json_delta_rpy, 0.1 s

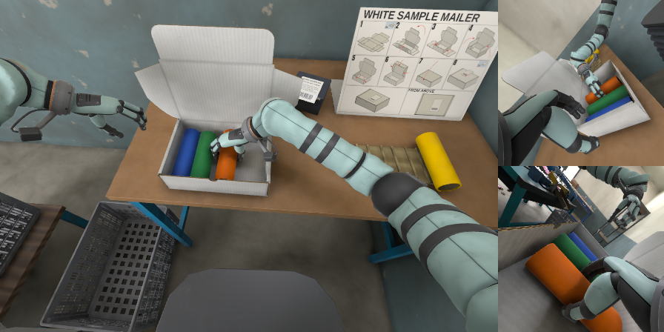R 483 78 835, 1 17 -99, 5 98 17, 48, tips 13 8 105, 18 68 105, 4 68 105. L 468 293 960, 8 -19 -98, -34 92 -21, 44, tips 13 -11 104, 18 -68 105, 3 -68 105. Base. Head 2 50. Camera 143 4 1336, 53 2 -85, 3 -100 0

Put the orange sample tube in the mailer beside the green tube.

{"right": {"position": {"x": -0.5, "y": -1.0, "z": 10.7}, "grip": 0.63, "thumb": {"thumb_x": -0.1, "thumb_y": -1.3, "thumb_z": 0.0}, "index": {"index_x": 0.0, "index_y": 0.9, "index_z": 0.1}, "middle": {"middle_x": 0.0, "middle_y": 1.3, "middle_z": 0.1}}}
